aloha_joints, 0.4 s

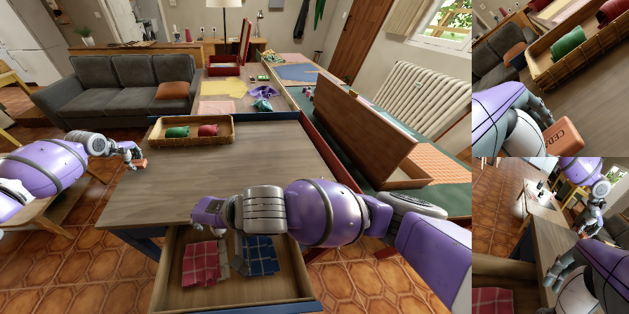R joints 70 34 -75 136 34 -70 33, 327 49 903, 4 7 -100, 50 86 9, 30, tips 15 25 124, 24 69 126, 6 70 125, -10 40 66. L joints 82 48 -63 60 64 -44 11, 650 371 845, 0 0 -100, -100 2 0, 39, tips 16 -17 125, 21 -72 126, 4 -71 125, -13 -71 122. Torso joints 444. Base. Head -5 45. Camera 163 -7 1330, 70 -6 -71, -9 -100 0
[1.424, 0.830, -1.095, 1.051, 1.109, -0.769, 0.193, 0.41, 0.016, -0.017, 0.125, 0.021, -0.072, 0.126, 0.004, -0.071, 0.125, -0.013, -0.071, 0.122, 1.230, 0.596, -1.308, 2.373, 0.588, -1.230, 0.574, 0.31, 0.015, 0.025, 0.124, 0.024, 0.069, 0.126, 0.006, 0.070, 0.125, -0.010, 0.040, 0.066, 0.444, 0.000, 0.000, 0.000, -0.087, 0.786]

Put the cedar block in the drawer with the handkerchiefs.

[1.461, 0.907, -1.119, 1.204, 1.173, -0.826, 0.149, 0.26, 0.015, -0.042, 0.119, 0.020, -0.059, 0.123, 0.004, -0.063, 0.123, -0.013, -0.068, 0.121, 1.230, 0.596, -1.308, 2.373, 0.588, -1.231, 0.574, 0.31, 0.015, 0.025, 0.124, 0.024, 0.069, 0.126, 0.006, 0.070, 0.125, -0.010, 0.040, 0.066, 0.444, 0.000, 0.000, 0.000, -0.087, 0.789]
